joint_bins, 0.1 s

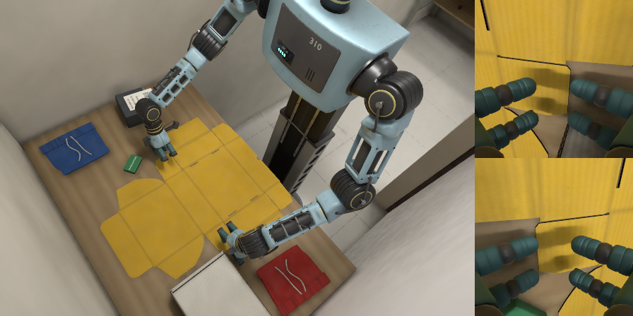R joints 10 23 -22 66 47 -67 -88, 410 -223 18, -1 33 -94, 0 94 33, 26, tips 19 -20 109, 19 22 109, -19 22 109, -19 -22 109. L joints 10 20 -26 67 44 -66 -83, 410 186 18, 0 -33 -94, 0 94 -33, 27, tips 19 21 109, 19 -22 109, -19 -22 109, -19 21 109. Torso joints 923. Base. Camera 693 360 1129, -39 -33 -86, -78 62 12

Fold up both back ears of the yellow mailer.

128 128 128 128 128 129 128 43 128 129 128 128 127 128 128 127 128 128 129 128 128 128 128 128 128 128 128 52 128 128 128 128 128 128 128 128 128 128 128 127 128 128 128 128
